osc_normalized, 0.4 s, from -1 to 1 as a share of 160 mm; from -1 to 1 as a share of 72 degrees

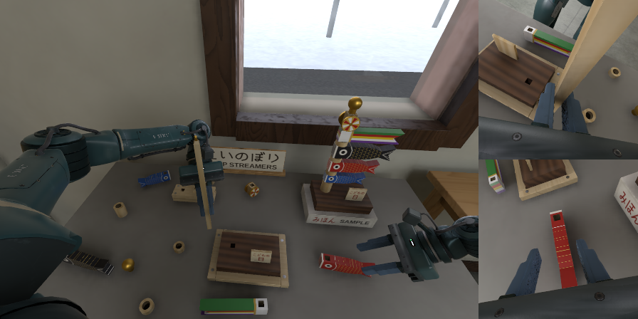R 477 -122 72, -18 71 -69, 97 24 0, 48. L 396 267 132, -60 -47 -64, -61 79 0, 11. Base. Camera 107 37 594, 70 34 -63, 43 -90 0

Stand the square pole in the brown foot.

[0.000, 0.000, 0.000, 0.000, 0.000, 0.000, 0.12, -0.123, -0.201, -0.032, 0.001, 0.000, -0.205, 1.00, 0.000, 0.000, 0.000]
